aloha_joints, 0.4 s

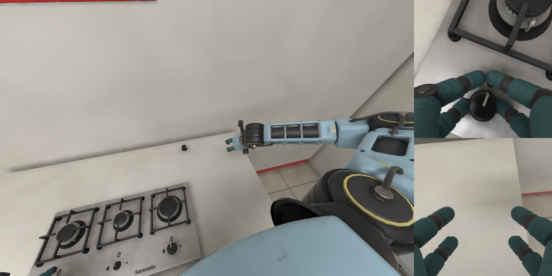R joints 84 89 -111 128 -139 58 -14, 431 -379 135, 47 -17 -87, -34 -94 0, 58, tips 19 -37 131, 19 37 131, -19 37 131, -19 -37 131. L joints 57 100 -110 124 -163 30 -13, 333 422 43, 48 6 -88, 12 -99 -1, 0, tips 19 10 127, 19 -5 126, -19 -20 131, -19 20 131. Torso joints 829. Base. Camera 121 -39 668, 59 -33 -74, -48 -87 0
[0.997, 1.746, -1.920, 2.171, -2.846, 0.528, -0.222, 0.00, 0.019, 0.010, 0.127, 0.019, -0.005, 0.126, -0.019, -0.020, 0.131, -0.019, 0.020, 0.131, 1.462, 1.549, -1.935, 2.228, -2.424, 1.015, -0.237, 0.52, 0.019, -0.037, 0.131, 0.019, 0.037, 0.131, -0.019, 0.037, 0.131, -0.019, -0.037, 0.131, 0.829, 0.000, 0.000, 0.000]

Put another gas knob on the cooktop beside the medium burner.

[0.994, 1.766, -1.900, 2.194, -2.818, 0.538, -0.250, 0.52, 0.019, 0.037, 0.132, 0.019, -0.037, 0.131, -0.019, -0.039, 0.131, -0.019, 0.040, 0.131, 1.462, 1.550, -1.935, 2.229, -2.424, 1.015, -0.238, 0.52, 0.019, -0.037, 0.131, 0.019, 0.037, 0.131, -0.019, 0.037, 0.131, -0.019, -0.037, 0.131, 0.829, 0.000, 0.000, 0.000]
